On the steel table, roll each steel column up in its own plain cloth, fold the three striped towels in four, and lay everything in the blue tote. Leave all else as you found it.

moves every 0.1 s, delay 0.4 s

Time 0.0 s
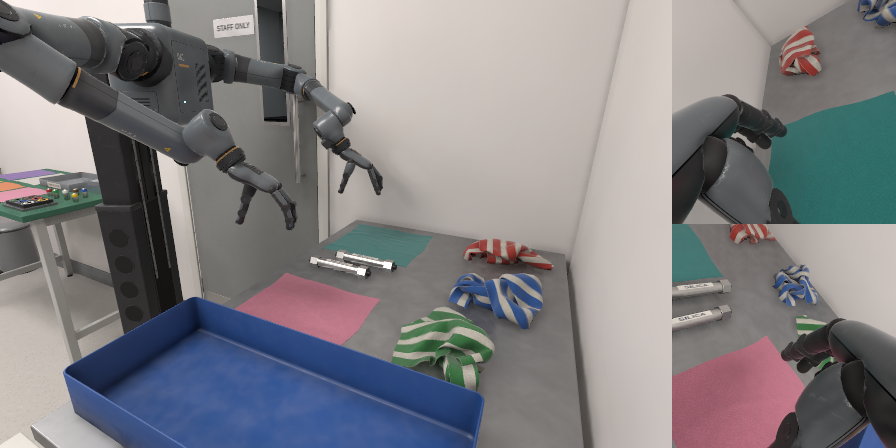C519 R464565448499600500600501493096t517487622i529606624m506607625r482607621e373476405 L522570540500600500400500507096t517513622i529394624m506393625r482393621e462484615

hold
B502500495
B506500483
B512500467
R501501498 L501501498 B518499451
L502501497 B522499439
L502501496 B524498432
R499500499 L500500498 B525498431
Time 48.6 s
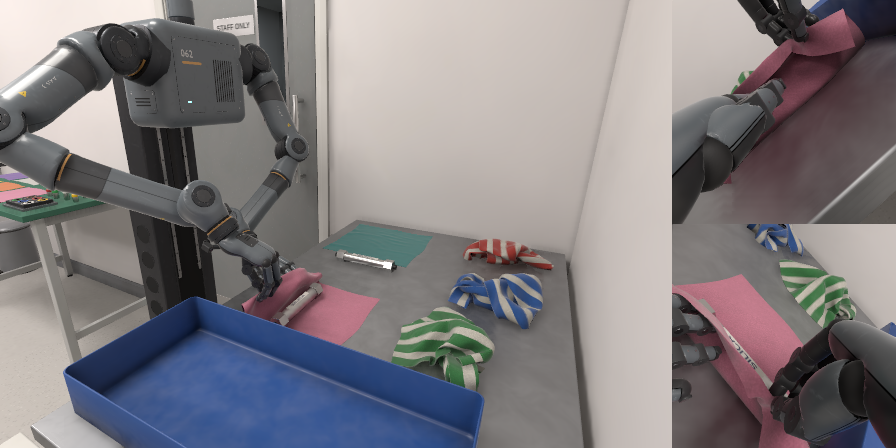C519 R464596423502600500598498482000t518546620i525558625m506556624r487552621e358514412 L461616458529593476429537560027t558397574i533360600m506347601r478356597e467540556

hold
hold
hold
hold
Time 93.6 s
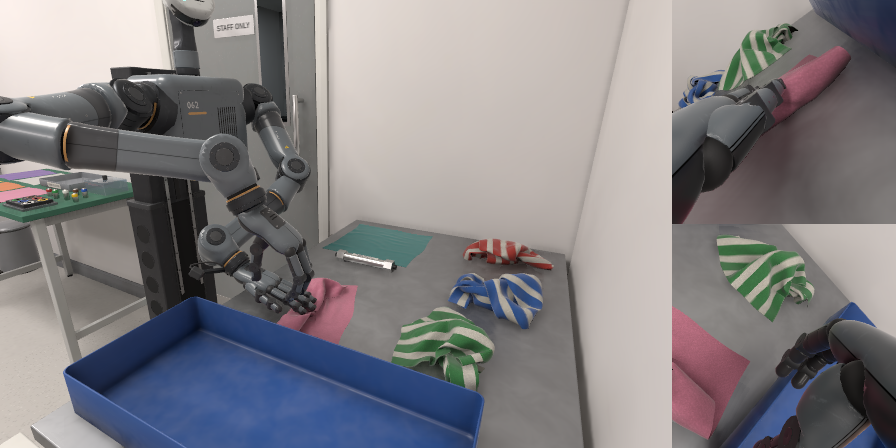C519 R478575395483598505595518473060t517509624i527584624m506585625r484585621e373511397 L467620433522597487408525529028t558397574i533358597m506347601r478356597e471554526

L507503498i500500501r500500501
L507503498t499500500
L508503498r500499500
L508504498i500503503
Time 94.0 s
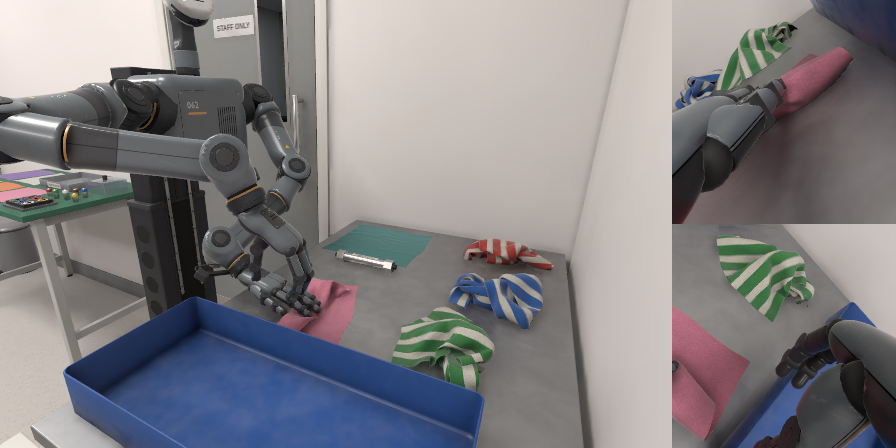C519 R478575395483598505595518473060t517509624i527584624m506585625r484585621e373511397 L470621433522597487408525529028t558397574i533358597m506347601r478358599e471554526

L508505498t501500500i499504504r500500499
Lr500499498
Li500501500r500501500
Lt498499500i500499499r500500499
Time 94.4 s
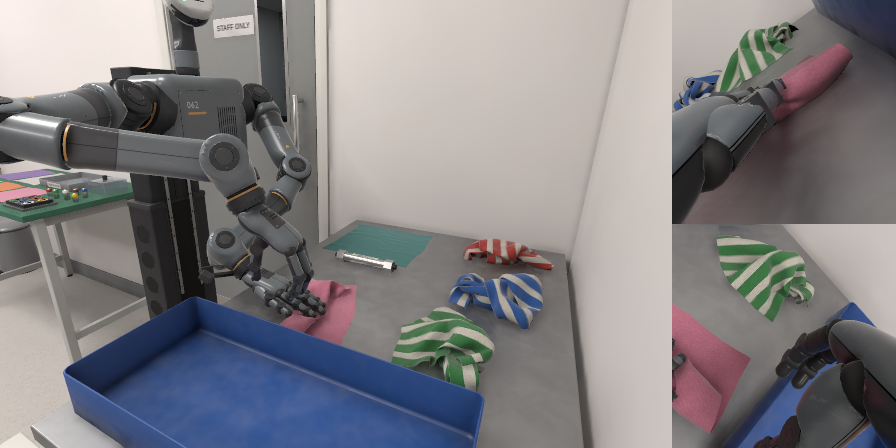C519 R478575395483598505595518473060t517509624i527584624m506585625r484585621e373511397 L472621432522597486408525529029t559397574i534356595m506347601r478357599e471554525

Li500498498
hold
Lt499500501r500501500
L501502500t498500501r500500498
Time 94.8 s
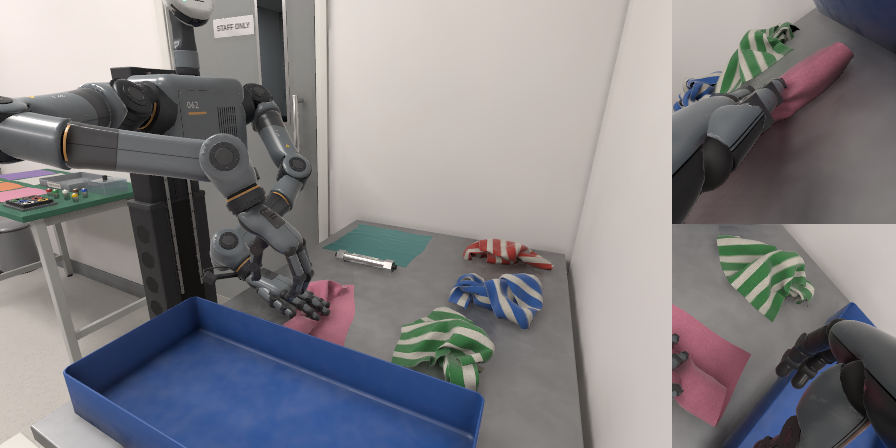C519 R478575395483598505595518473060t517509624i527584624m506585625r484585621e373511397 L474621431523596487408526529027t559397574i533359598m506347601r478356598e472553525

L501494500t499500501e506496499
L502485500r500499497e510493500
L502479500r500497496e511494502
L502479502t501500499e510495502
L502480502r500497496
L502482502t500500499
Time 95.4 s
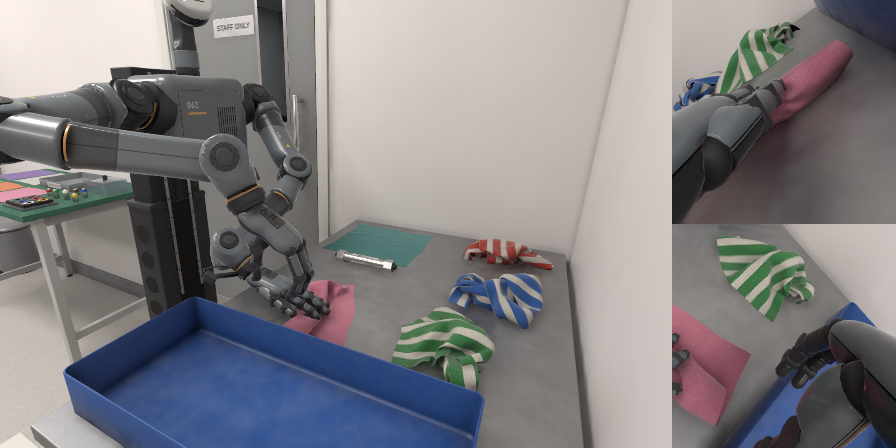C519 R478575395483598505595518473060t517509624i527584624m506585625r484585621e373511397 L474619431522597487408525529028t558397575i533358597m506347601r478358600e474552525

L503484504501503500500
L503486507502507501500t499500500
L505486510503509502500
L506486514503509502500
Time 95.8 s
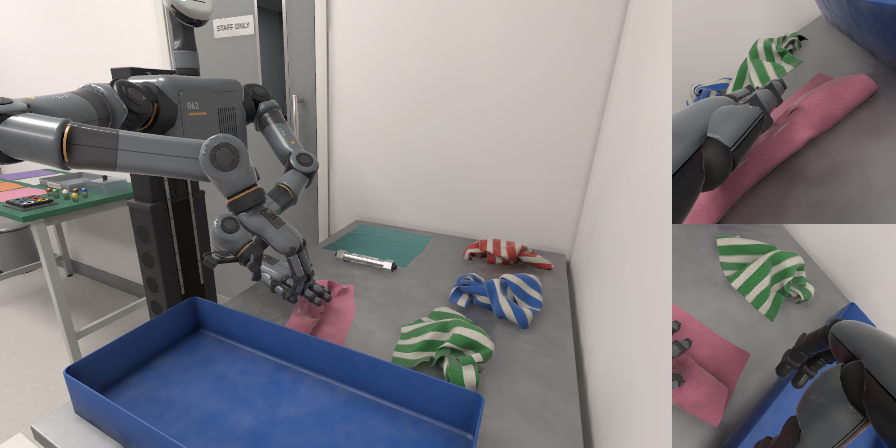C519 R478575395483598505595518473060t517509624i527584624m506585625r484585621e373511397 L475612432521597487408524529028t559397574i533358597m506347601r478357599e477550526

L508487517502509502500
L509488520502508502500e523489523
L510488523502508501500
L510488527502509501500
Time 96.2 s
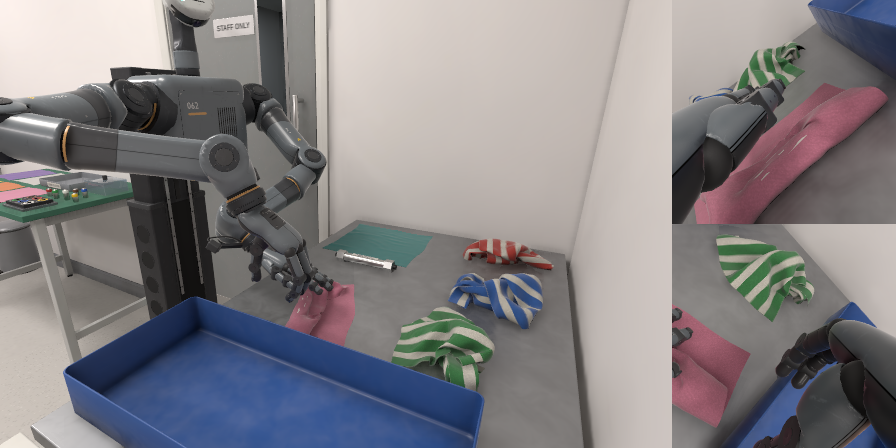C519 R478575395483598505595518473060t517509624i527584624m506585625r484585621e373511397 L476605435519597488410522538028t558397574i533358597m506347601r478358600e483548531

L511489530503509502500
L513490533503508502500e519485537
L514491535503508502500e518482540
L514492537502509502500e515480544
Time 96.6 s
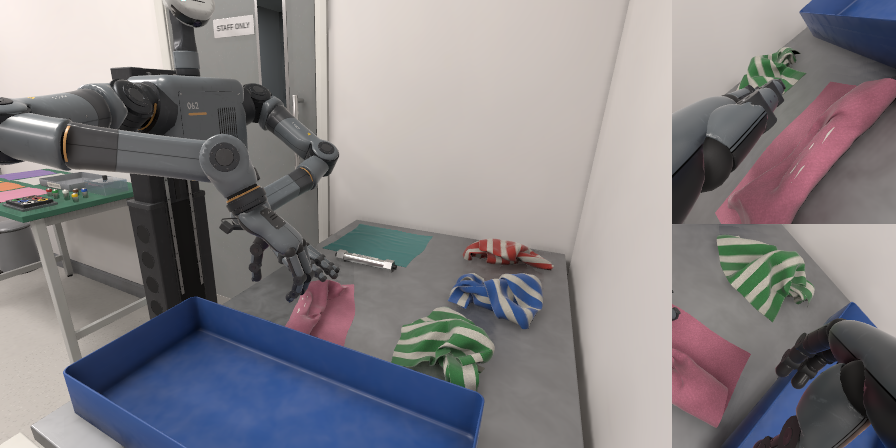C519 R478575395483598505595518473060t517509624i527584624m506585625r484585621e373511397 L480600443515598488415519550028t558397574i533358597m506347601r478358600e493544541

L515493540502509502500e512479548
L516494543503508502500e508477550
L517495545503508502500e503475552
L516496543502508502500e498474550
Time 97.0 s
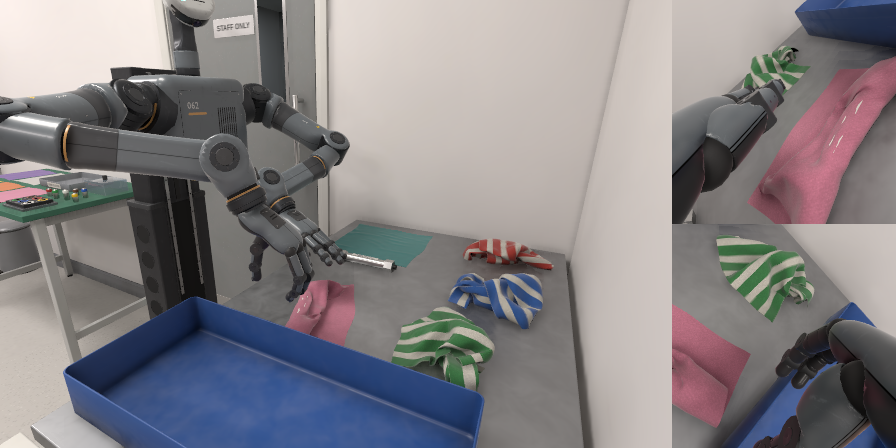C519 R478575395483598505595518473060t517509624i527584624m506585625r484585621e373511397 L485595457511599490422515561028t558397574i533358597m506347601r478358600e501538558

L510498527e498481531
L503499509501501500500e500492509
L500500499501500500500e501499500
hold
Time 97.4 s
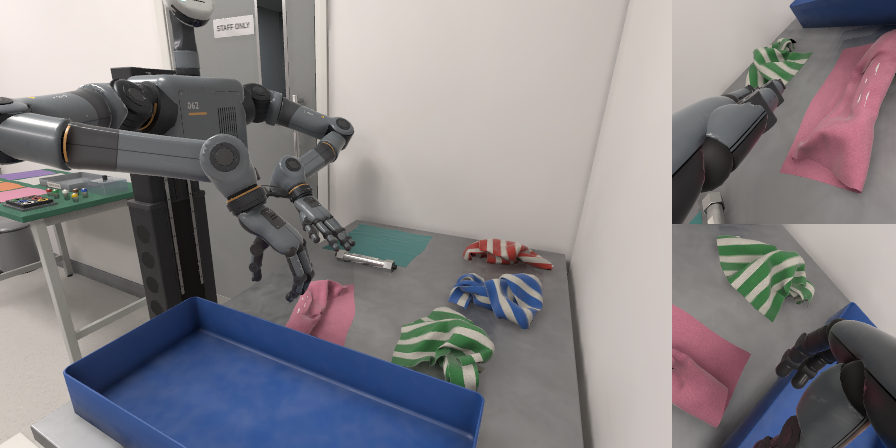C519 R478575395483598505595518473060t517509624i527584624m506585625r484585621e373511397 L492592478507599492432510572028t558397574i533358597m506347601r478358600e504525585

Lr500498498
Lt510507504i499504505m500502503
Lt522531520i499511512m500512511r500504504
L500500500t515560538i497526522m500525518r502518514
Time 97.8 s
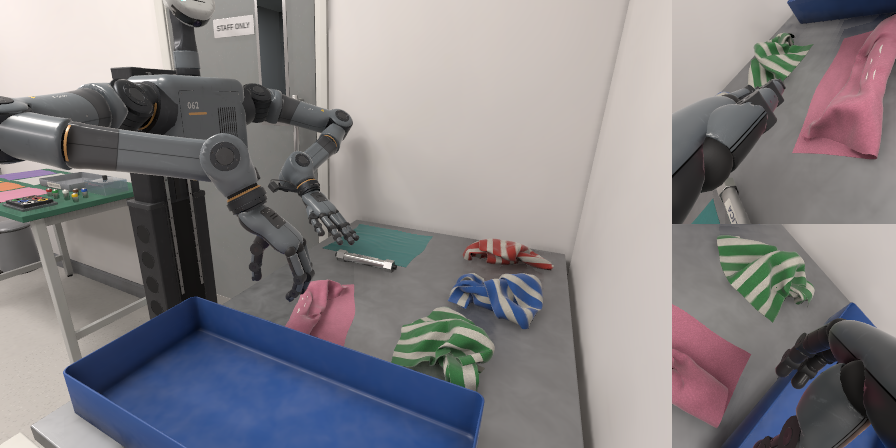C519 R478575395483598505595518473060t517509624i527584624m506585625r484585621e373511397 L493592483506600493434509574028t558397574i533358597m506347601r478358600e504523588

Lt483584545i497527519m500539519r502522516
Lt445587532i498520513m500528511r502523514
Lm500520506r502516508
Li499507504m500509502r501513506
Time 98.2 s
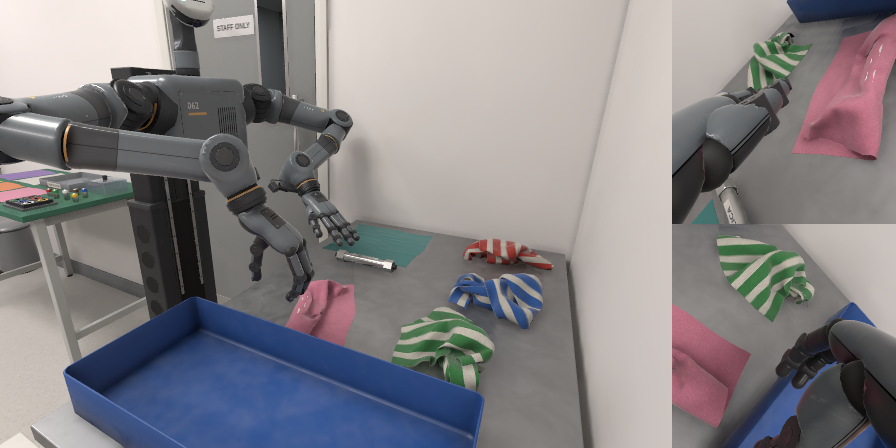C519 R478575395483598505595518473060t517509624i527584624m506585625r484585621e373511397 L493592483506600493434509574037t573412584i532364604m506354608r479359601e504523588

Lt488514496r501509504
R501501500 L501500498t491504499i499507503m500505500r501509502
R507503503500495498500 L503500488500496501500
R514505506500489497500 L505500478501493501500t496497501i500502501r500503500
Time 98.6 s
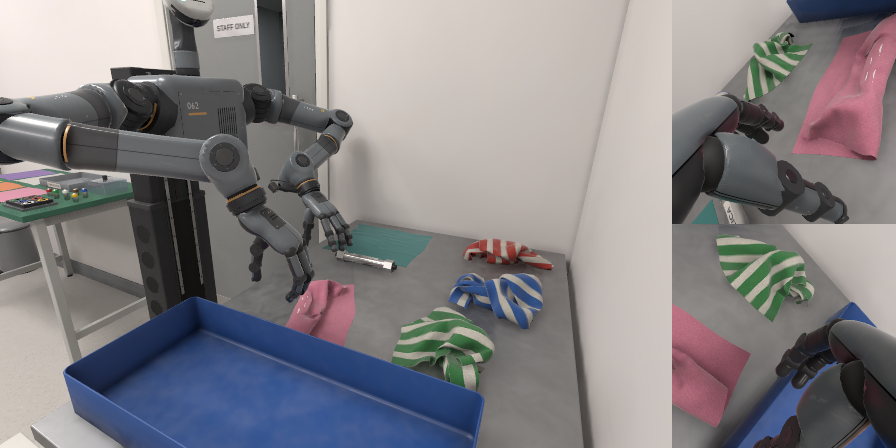C519 R478575395483598505595518473060t517509624i527584624m506585625r484585621e373511397 L493592483506600493434509574095t534499625i530388621m506387623r481384617e504523587

R518508506499486497500 L507501473501491501500t499495501r500503500
R518509506500486497500 L507500473501491501500t500488502i500504501m500502500r500505500
R515509507500486496500 L506500475501491501500t500496500i500501500m500503500r500502500
R514508507500486496500 L505500476501491501500t500497500i500504500m500506500r500505500
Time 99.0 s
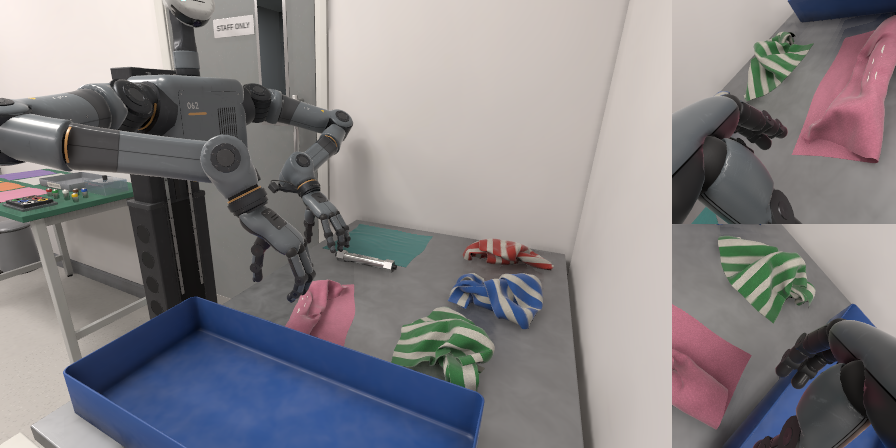C519 R479576395484599505596517476060t517509624i527584624m506585625r484585621e374512397 L494592481506600493432509573096t518511622i529396624m506395624r482396621e504524585

R513509506500486497500 L504501478500490501500t500500499i500501499m500506500r500505500
R513509504500486496500 L505501479500490501500t500496500i500502499m500506501e498504473
R511511504500486496500 L506502481501491500500i500503498m500505500r500505500
R510511503500487497500t500501500i500499500m500499500r500499500 L505502483501492500500t500495500i500502498m500505500r500505500
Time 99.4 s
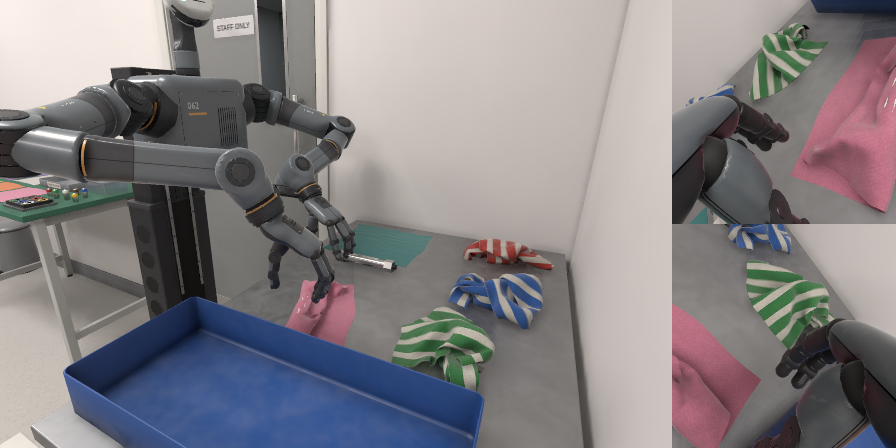C519 R487580398489599501599511499060t517509624i527584624m506585625r484585621e380518397 L497592468504600496422506562086t517502624i528402626m506398624r483399621e505529569

R508511503500489498500t500504500i500497500 L504502484500493501500m500505500r500505500
R508511503500490498500t500502500i500498500m500498500r500498500 L504502485500495500500t500495500i500503499m500505500r500505500
R508512502501491498500t500504500i500497500 L504504486500496500500i500502499m500505500r500504500
R508512502501491498500t501510499i500494500m500496499r500497500 L504505487500497500500t499495500i500503500m500505500r500505500
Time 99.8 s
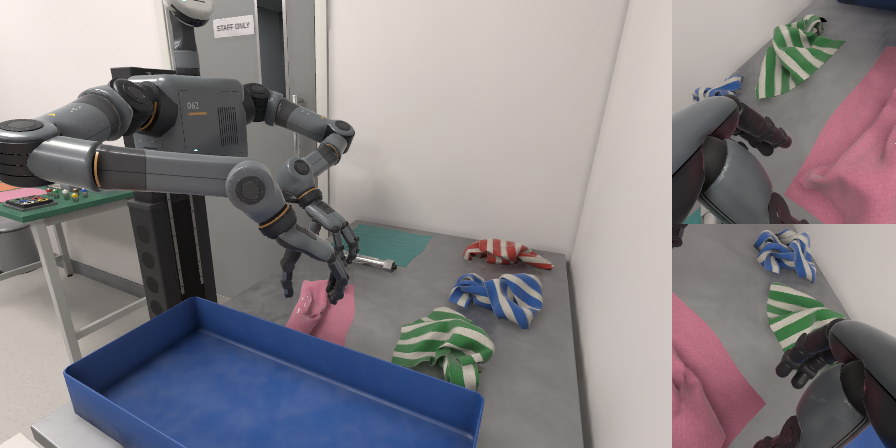C519 R493584400494600499598506520060t517509624i527584624m506585625r484585621e385522398 L500593459503600498413504550076t517499624i528409627m506405625r483406621e504531558

R507513502501491498500t500501500i500499500m500499500r500498500 L504507487500497500500i500504500m500505500
R506514501500491499500t500507500i500495500m500496500r500497500 L503508488500496500500t500492500i500504500m500502500r500505500
R506514501500491499500t500497500i500501500m500498500 L502509489500496501500t500499500i500501500m500502500r500502500
R505514502501491498500t500499500i500499500r500497500 L503509490500496501500t500496500i500504500m500505500r500505500
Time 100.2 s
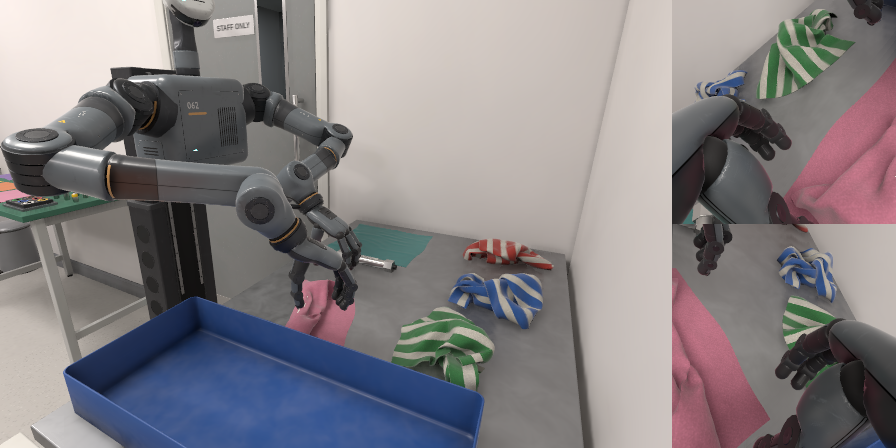C519 R496589401496600499594504533055t517511624i527582624m506583625r484583621e389524399 L501594454503600499410503544068t517495624i527411625m506410625r484411621e502533552

R505515501501491498500t500498500m500499500 L503510491500496500500i500505500
R504516500500491499500t500501500i500498500m500498500r500498500 L503511492500496500500t500496500i500504500m500505500r500505500
R503516501500491499500t500505500m500499500 L502512493500496500500t500496500i500505500m500504500
R502516501501491498500t500501500i500499500m500498500r500499500 L502511495499497500500t500492499i500505499
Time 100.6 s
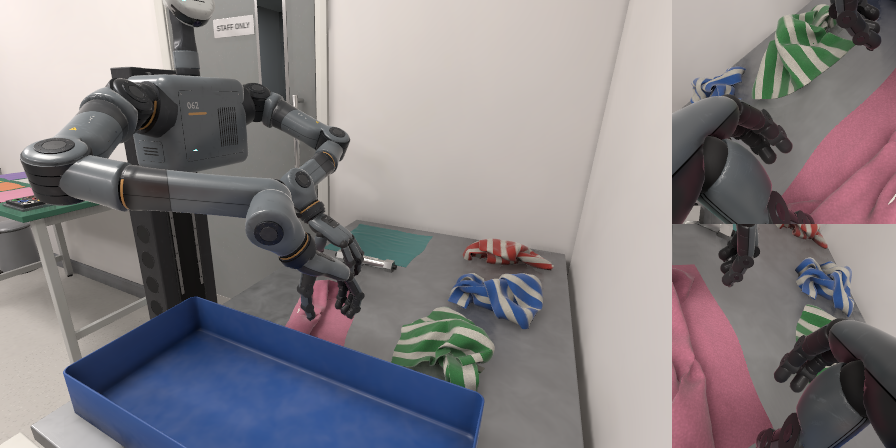C519 R499596402499600500588501547046t517516624i526578624m506579624r484580621e395529401 L503598448502600499408502538058t517489624i527415625m506414625r484416621e499535545

R501510500t500506499i500497500 L501507497499498500500t500499500i500502500
R500503500500498500500t500499500i500500501m500499500 Lt500493499i500504499m500503499r500505500
Ri500501500 Lt500502500i500499500m500501500r500501500
Ri500501500 Lt500502500
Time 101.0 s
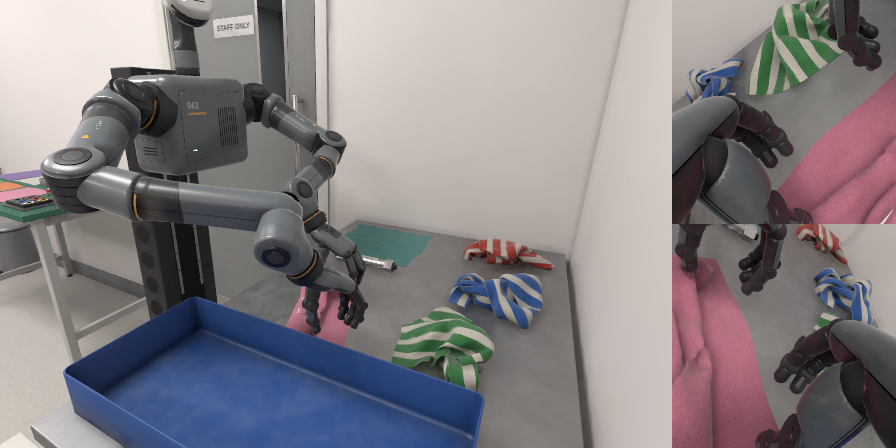C519 R501602402500600501582499557045t517516624i526577624m506578624r485578621e399532403 L504602445502600500406502533050t517486624i527420625m506420625r485421621e497537541

Lr500498500
Rt500499500 Lm500499500
R500501500 L500500500
R500505500 L500504500e500498498
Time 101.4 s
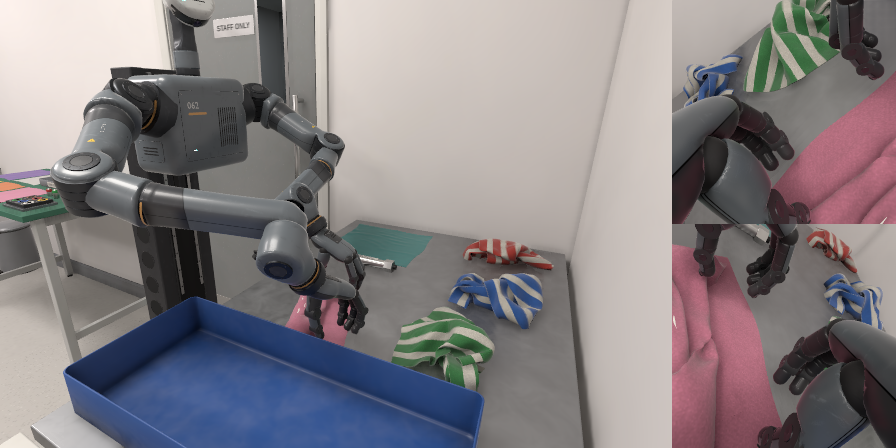C519 R501604402501600501579498562043t517518624i526577625m506577624r485578621e400534404 L505604444502600499405502531042t517481623i526423624m506423624r485424621e496538541

R499509500 L501509500
R499511500 L501511499
R500511500 L501511500
R500511500 L500511500
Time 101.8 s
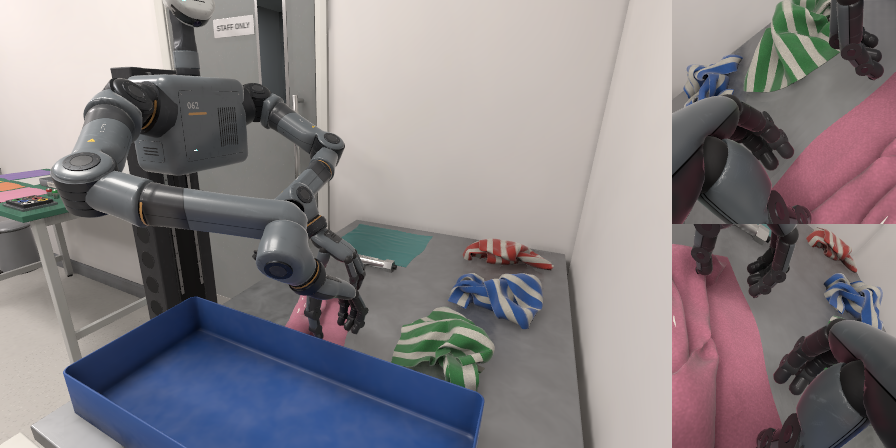C519 R501605402501600501579498562044t517517624i526577625m506577624r485578621e401534404 L505605444502600499405502531045t517484623i526422624m506422625r485422621e496538540

R499511500 L501510500
L500506500
R500502501 L500503501
hold
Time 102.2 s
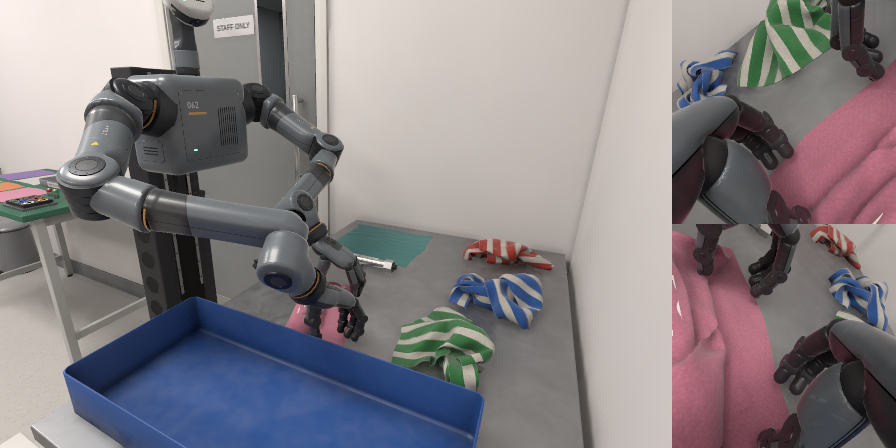C519 R501609402501600501579498562044t517517624i526577625m506577624r485578621e401536405 L505609444502600499405502531046t517484623i526422624m506422625r485422621e495539540

hold
Rt500502500i500498500m500498500r500497500 L500503501t500498500i500502500m500503500r500502500
Rt501506500i500497500m500499500r501494500 L499503501t500496500m500501500r500505500
Rt501514498i499493499m500497499 L498503501t501488499i500506500m500503500
Rt501516497i499492498m500496499r500495500 L498503501t500496500i500503500m500504500r500504500
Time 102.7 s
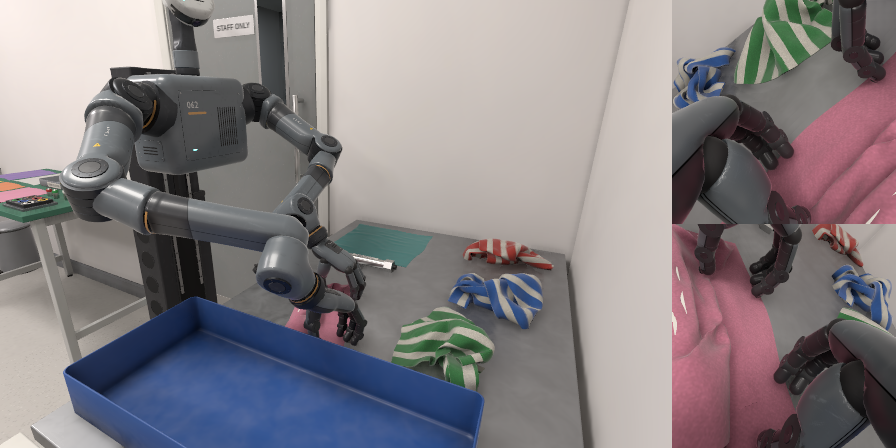C519 R501611402501600501579498562044t517516623i526577625m506577624r485578621e402537406 L505611444501600499405502531046t517484623i526422624m506422625r485422621e494540540

Rt502521495i499488498m500493499r500496500 L499503501t500497500i500504500m500505500r500503500
Rt501515496i499491498m500493499r500496500 L499502501t500499500i500501500m500501500r500504500
Rt501515496i499490498m500493499r500496500 L498502502t501490498i500506499m500502499
Rt501510497i499492498m500493499r500495500 Lt500499501i500503500m500505500r500504500
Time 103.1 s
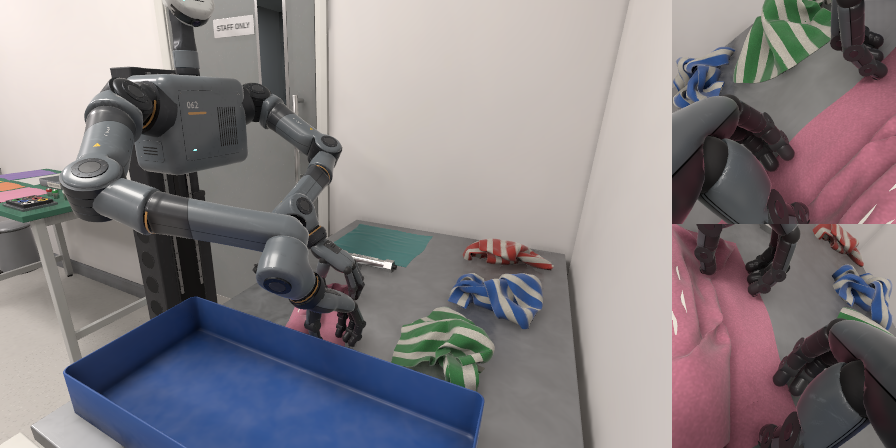C519 R500612402501600501579499562028t517527622i526570624m506574624r485572621e402537406 L504611444501600499405502531035t517477623i526427624m506425625r485427621e494540540

Rt501508498i499493499m500494499r500495500 L498502501t500499501i500503500m500505500
Rt501506498i500494499m500494499r500495500 L498502501t500500502i500502501r500504500
Rt501507498i499493499r500496500 Lt500499501i500503501m500505500r500503500
Rt501508497i499492498m500496500r500496500 L498502502t500498500i500504500r500505500
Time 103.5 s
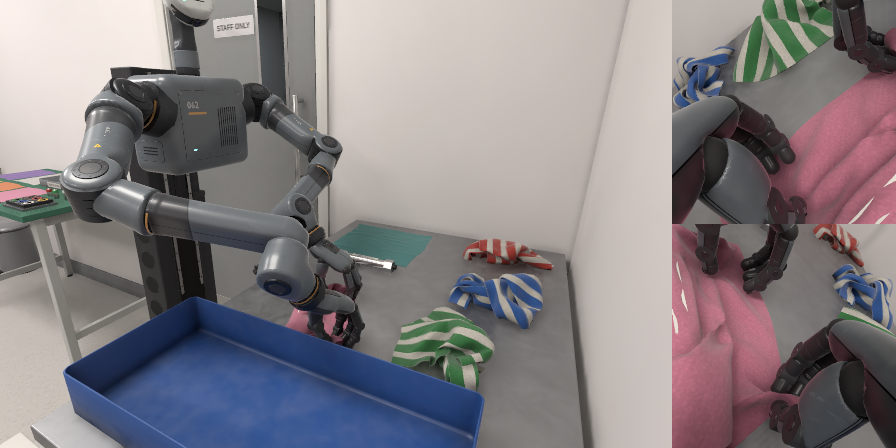C519 R500612402501600501579498562003t518544618i525560622m506567623r486567621e402537406 L503611444501600499405502531028t517474622i526430624m506428624r485430621e494540540

Rt501509496i499491497m500496500r500496500 L497503502t500497500i499505500m500505500
Rt501510496i499490497m500496500r500496500 Li500503500m500500499r500504500
Rt501511496m500496500 L498502501t501491498i499506498m500502499r500503500
Ri499489497r500498500 L498502501t500499501i500504500m500504501r500504500
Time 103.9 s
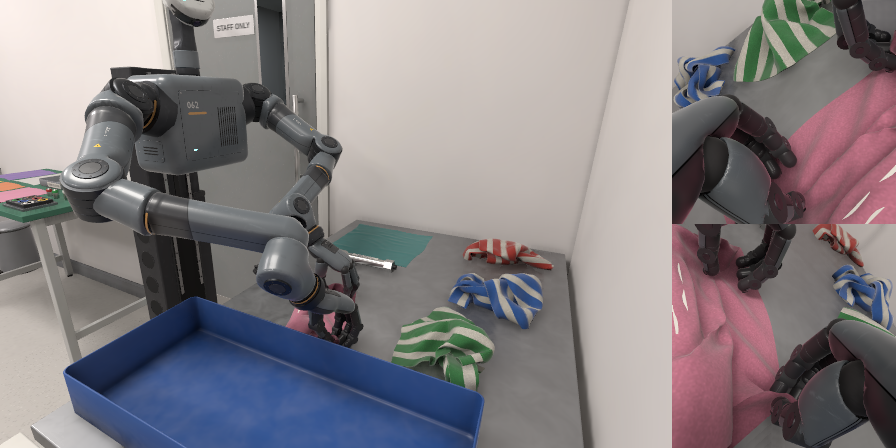C519 R501612402501600501579498562000t518545619i525559623m506560622r486562621e402537406 L503611444502600499405502531021t517471623i525433625m506434624r486435621e494541540

Rt502512495i499488496m500496499r500498500 L498502501t500499501i500504500m500503501
Rt502513495m500496499r500497500 L498501501t499500501m500504501r500505500
Ri499487495m500496498 L498502502t500498501i500504500m500506500r500505500
Rt502514494 L498502501t500498501i500504500r500505500
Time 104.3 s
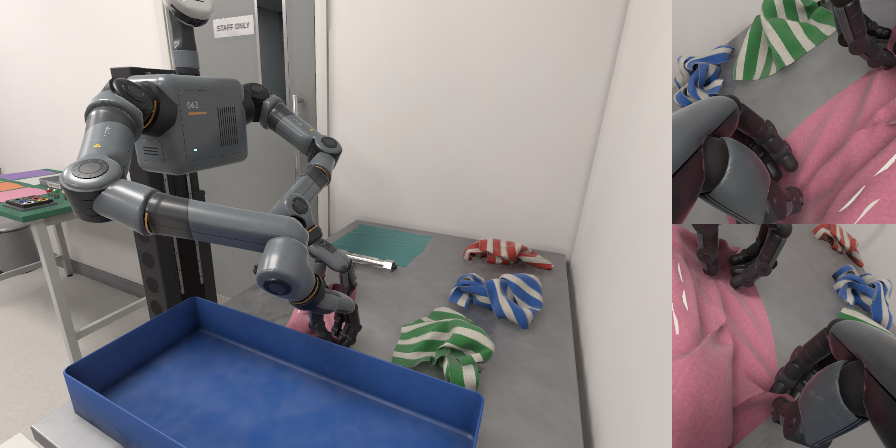C519 R501612402501600501579498562000t518545619i525558624m506557623r487557621e402537406 L502611445501600499405502531009t517464622i525440624m506438624r486440621e494541540

Rm500495498r500499500 L499502501t500498501i500505500m500506500r500505500
Lt499497500i500505500m500506499r500505500
Lt500496500i500505500m500506500r500506500
Ri499486495r500499500 Lt500496500i500505500m500506500
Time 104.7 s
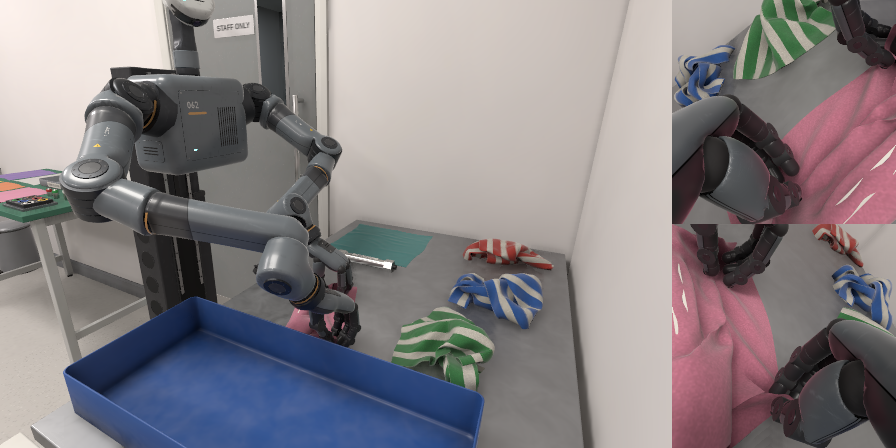C519 R501612402501600501579498562000t518545620i525558624m506556623r487555621e402537406 L501611445502600499405502531003t517462623i524442625m506443625r487445621e494541540

Rt502514494 Lt500495500i499506499
Lt500494499i500504499m500502499
Lt501486495i499510496m500505497
Rt502515493m500495498 Lt503476490i499515494m500508496
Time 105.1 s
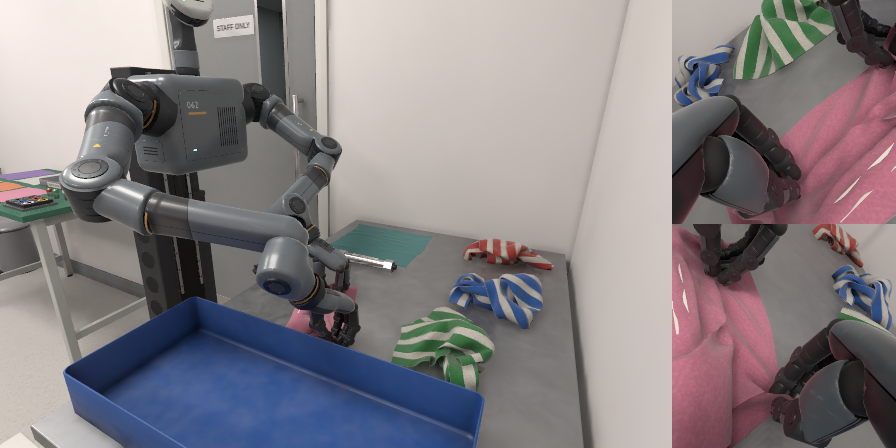C519 R500612402501600501579498562000t518545620i525558624m506556623r487554621e402537406 L500610445502600499405502531000t517459624i524447625m506450625r487452621e494541541

Ri499486494r500499500 Lt504471486i499518492m500510495
Lt504472487
Lt505472487
Lm500508495
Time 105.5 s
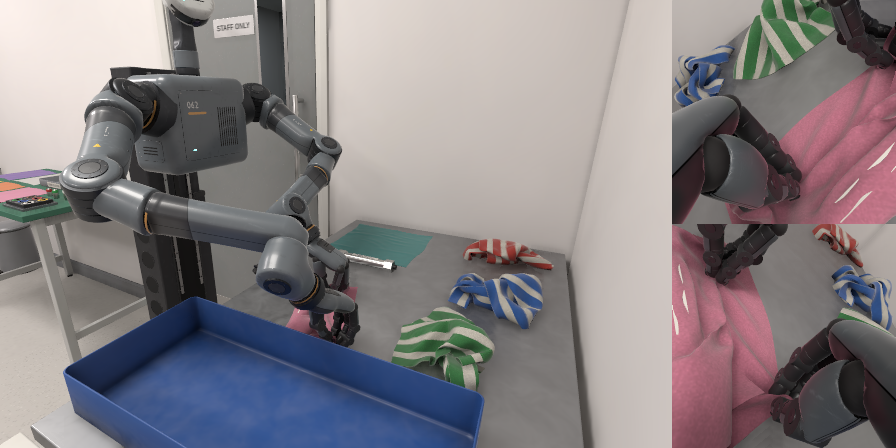C519 R500611402501600501579498562000t518545620i524558624m506556623r487553621e402537406 L500610445502600498405502531000t516458624i524450625m506452625r487453621e494541540

hold
L501501501i499516493
L502497500t503481492i499511495m500504497r500497500
L503492500t502492497i500505498m500500499e504494500
L503489500t501506500i501494500m500492500r499490500
L503489501t501502500i500499500m500497500r500497500
L503490503t500507500i501494500m500493500r499493500
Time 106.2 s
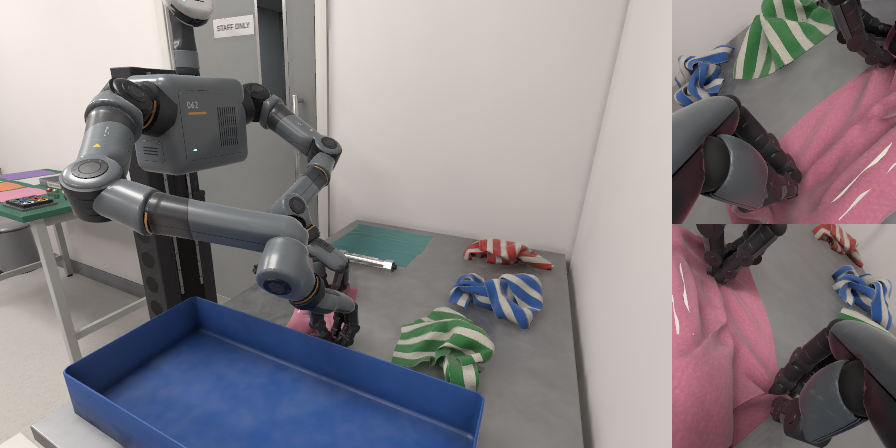C519 R500612402501600501579498562000t518545620i524558624m506556623r487552621e402537406 L500611445502600499405502531000t516457624i524450625m506452625r487453621e494541541

L504491503t500503500i500499499m500498500r500498500
L503492503t500508500i501493499m500493500r499493500
L503493504500501500500t500502500i500498500m500498500r500498500
L503494505501506500500t500506500i501493500m500493500r499494500
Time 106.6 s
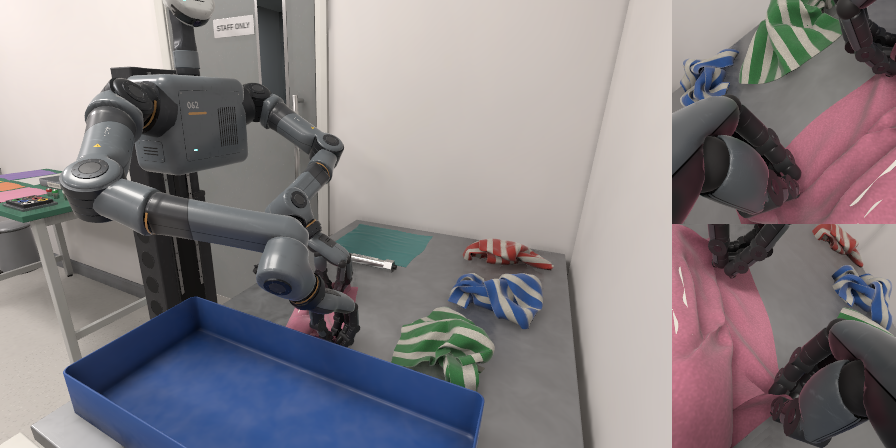C519 R501612402501600501579498562000t518545620i524558624m506556623r487552621e402537406 L502606446502600499405502531000t517460623i524446625m506447625r487446621e496539542

L503494506501511500500t500502500i500498500m500497500r500498500
L504495509500513500500t500508500i501493500m500492500r499493500
L504496510500514501500t500502500i500498500m500498500r500498500e511490520
L504496512500514501500t500507500i501493500m500494500r499493500e511488521
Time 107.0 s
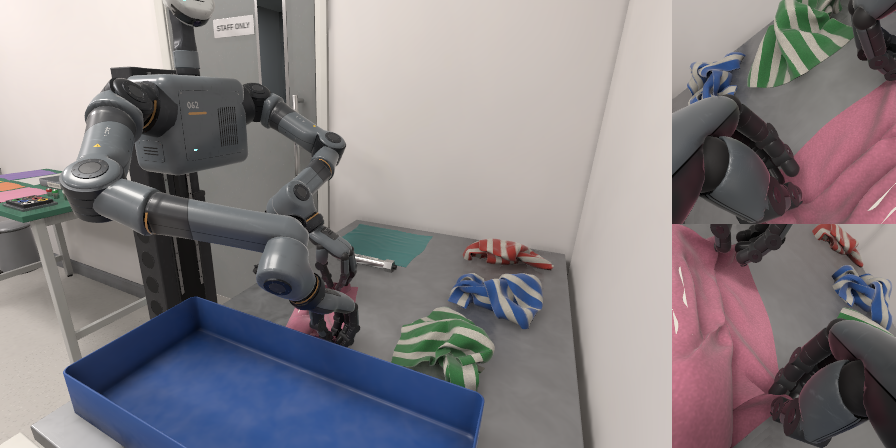C519 R501612402501600501579498562000t518545620i524558624m506556623r487552621e402537406 L503603447502600499406502533008t516465624i525441625m506441625r486441621e498537544

L505496513500514500500t500502500i500498500m500499500r500498500e510488522
L505497515501514500500t500507500i501493500m500493500r499493500
L505497517501514501500t500502500i500498500m500498500r500498500
L505498518500514501500t500507500i501493500m500493500r499494500
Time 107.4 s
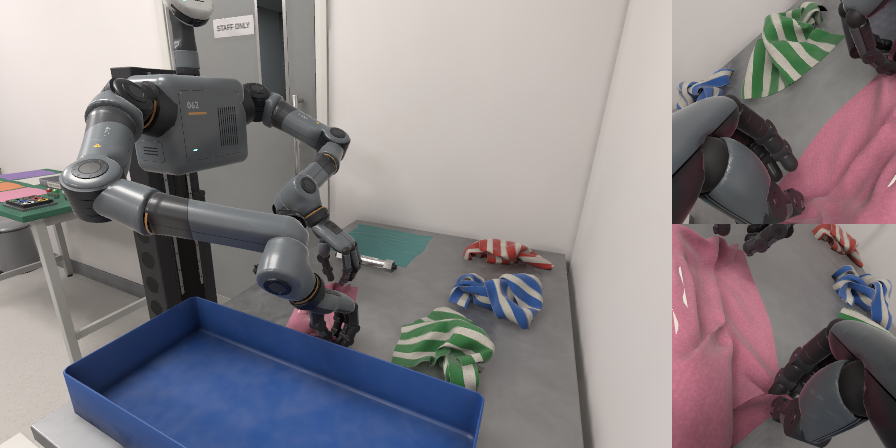C519 R501612402501600501579498562000t518545620i524558624m506556623r487552621e402537406 L504601451501600499413501549019t516471624i525436625m506435625r486435621e501534550

L505500517500513501500t500508500i501493500m500493500r499493500
L503500511m500493500
L501500504500502500500
hold
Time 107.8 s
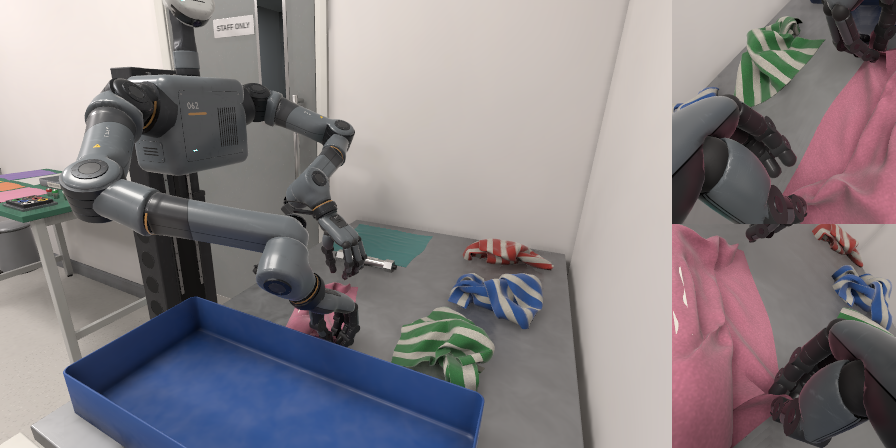C519 R501612402501600501579498562000t518545620i524558624m506556623r487552621e402537406 L506599458501600500427501568029t516476624i526430625m506430625r485430621e506528563

hold
hold
hold
L512503483500501500500
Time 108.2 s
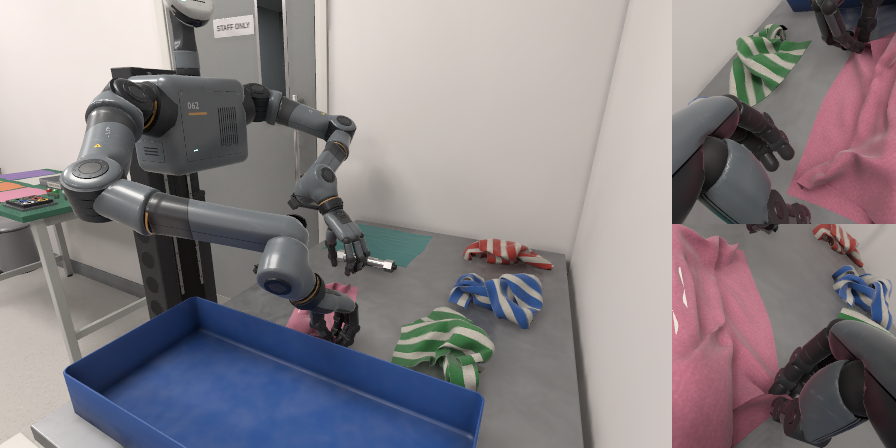C519 R501612402501600501579498562000t518545620i524558624m506556623r487552621e402537406 L507599462500600499433501575043t516483624i526424625m506423625r485423621e506527567

L523506467i500499500e499500470
L524507464500502500500e497501467
L520507470499502499500e496502473
L514508479
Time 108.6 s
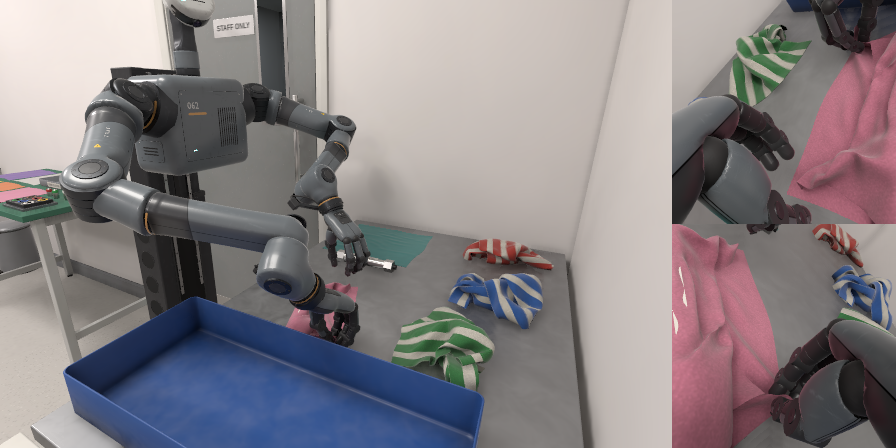C519 R500611402501600501579498562000t518545620i524558624m506556623r487552621e402537406 L509600459500600499434501575044t516483624i526423625m506423625r485423621e506527565

L509509487499501499500
L504512494
L500514498
L499514501
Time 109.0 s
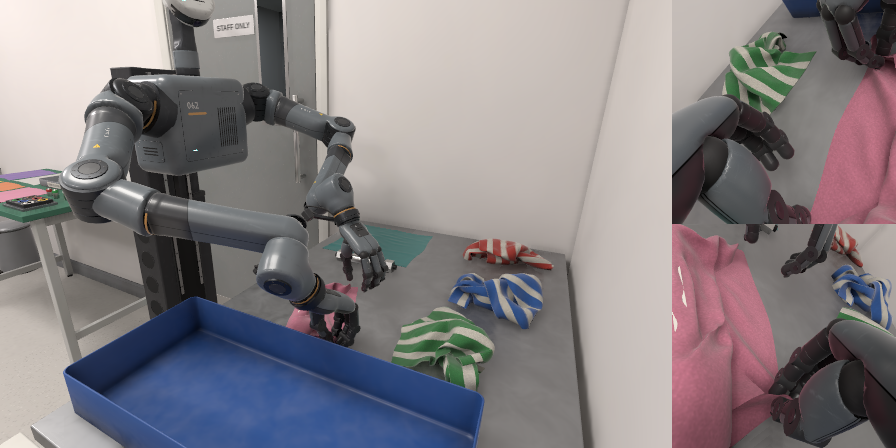C519 R501612402501600501579498562000t518545620i524558624m506556623r487552621e402537406 L518603447501600499435501576044t516484624i526423625m506423625r485423621e505528553

L497510501
L494506503
L491502505
L487500507
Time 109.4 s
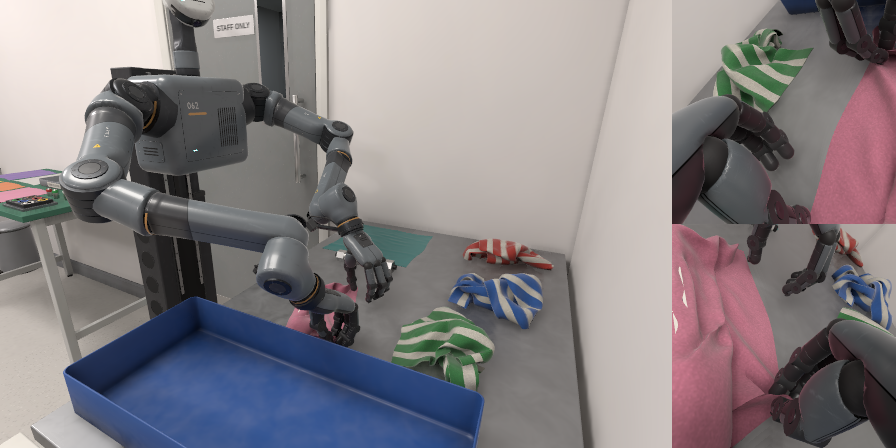C519 R501612402501600501579498562000t518545620i524558624m506556623r487552621e402537406 L519608445501600499436502577044t516484624i526423625m506423625r485423621e503531551

L482499508
L479499510e501501509
L479499511e501501509
L480499510e501501508
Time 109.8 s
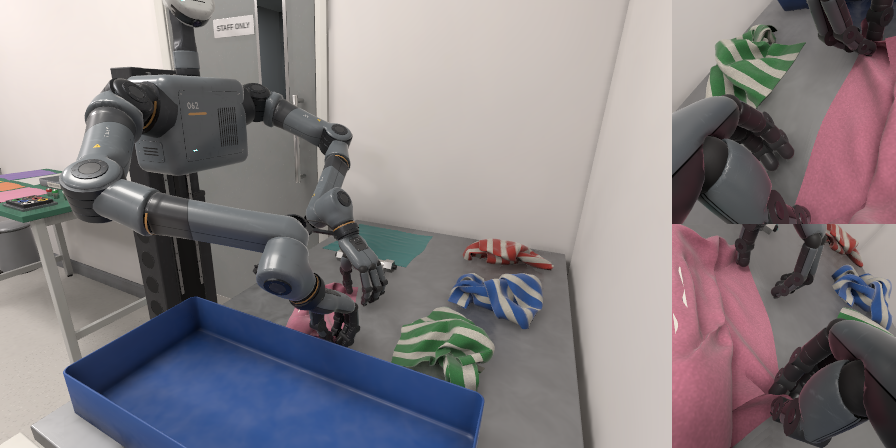C519 R501612402501600501579498562000t518545620i524558624m506556623r487552621e402537406 L516610447501600499436502577044t516484624i526423625m506423625r485423621e503532552

L482500509e500502507
L486500507e500502505
Re501497499 L491501505e500501504
L500501504
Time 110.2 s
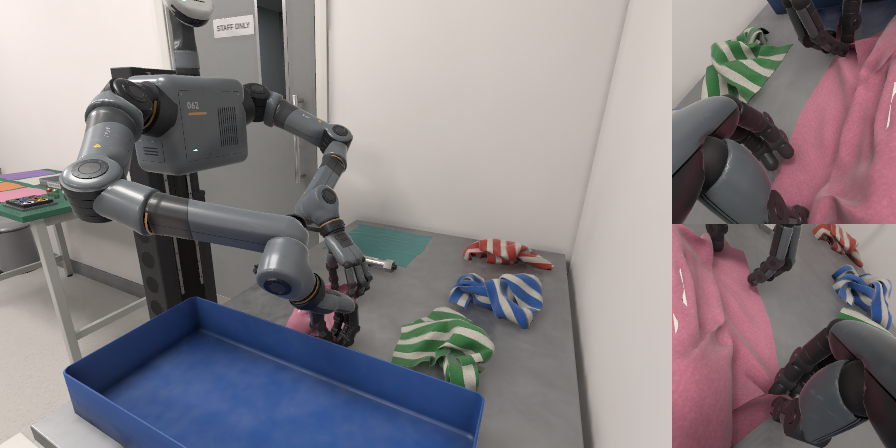C519 R501612402501600501579498562000t518545620i524558624m506556623r487552621e402537406 L507609451501600498436502577044t516484624i526423625m506423625r485423621e503533556

L510500504
L519501505
L523501506
L515500504
